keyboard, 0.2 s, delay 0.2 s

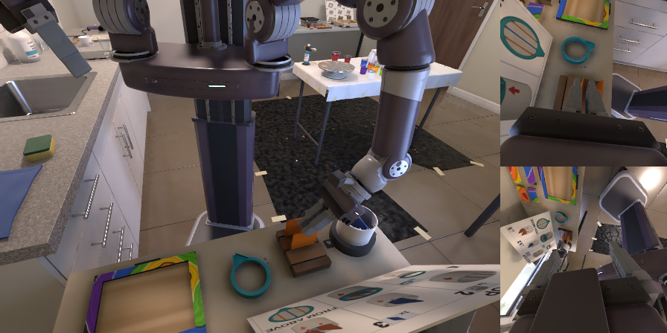R -296 136 440, 41 91 -5, -54 28 79, 94. L 134 463 357, -67 72 -19, -28 0 96, 13. Base. Camera 567, 1 63 78, 100 -1 0

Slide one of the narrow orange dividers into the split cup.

L> a1 f2 w1
